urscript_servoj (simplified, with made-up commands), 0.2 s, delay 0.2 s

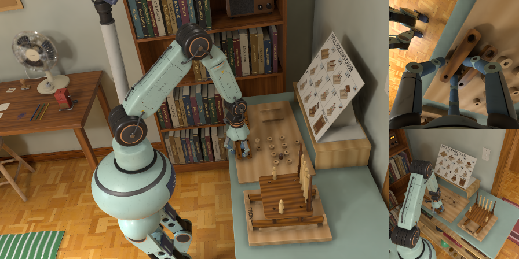R joints -24 42 119 -4 16 26, 382 176 31, 0 1 -100, 100 4 0, 40, tips 0 -28 147, 24 14 146, -24 14 147. Torso joints 320. Base. Camera 379 -1042 1165, -11 77 -63, 99 2 -15
servoj([-0.4163, 0.7277, 2.0683, -0.0755, 0.2764, 0.4476])
rq_move(184)
set_thumb([0.000, -0.028, 0.147])
set_index([0.024, 0.014, 0.146])
set_middle([-0.024, 0.014, 0.147])
set_torso([0.320])
set_base([0.000, 0.000, 0.0000])

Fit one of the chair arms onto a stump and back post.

servoj([-0.4168, 0.7294, 2.0653, -0.0751, 0.2754, 0.4471])
rq_move(201)
set_thumb([0.000, -0.022, 0.147])
set_index([0.021, 0.012, 0.147])
set_middle([-0.019, 0.011, 0.147])
